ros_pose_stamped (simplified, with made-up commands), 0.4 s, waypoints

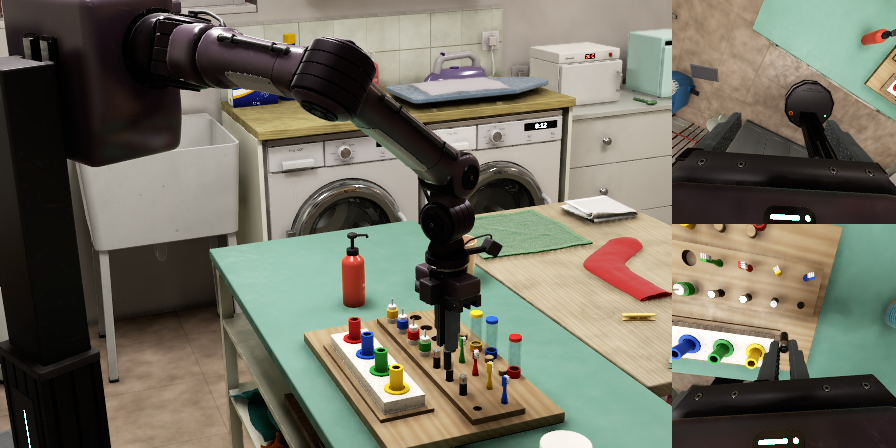R 321 -534 152, 0 -1 -100, -19 -98 1, 11. L 368 298 535, 0 0 -100, 0 -100 0, 110. Base. Camera -718 -1385 809, 65 69 -32, 72 -69 -3
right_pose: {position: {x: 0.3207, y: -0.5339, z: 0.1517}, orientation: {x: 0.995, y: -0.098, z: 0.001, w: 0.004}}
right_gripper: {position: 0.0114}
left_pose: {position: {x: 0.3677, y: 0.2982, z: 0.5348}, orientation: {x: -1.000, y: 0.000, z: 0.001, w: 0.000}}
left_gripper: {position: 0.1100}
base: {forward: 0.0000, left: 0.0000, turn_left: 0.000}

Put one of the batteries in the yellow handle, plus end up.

right_pose: {position: {x: 0.2826, y: -0.4640, z: 0.1577}, orientation: {x: 0.995, y: -0.095, z: -0.002, w: 0.000}}
right_gripper: {position: 0.0000}
left_pose: {position: {x: 0.3684, y: 0.2980, z: 0.5348}, orientation: {x: -1.000, y: 0.001, z: 0.000, w: 0.000}}
base: {forward: -0.0001, left: 0.0001, turn_left: 0.000}
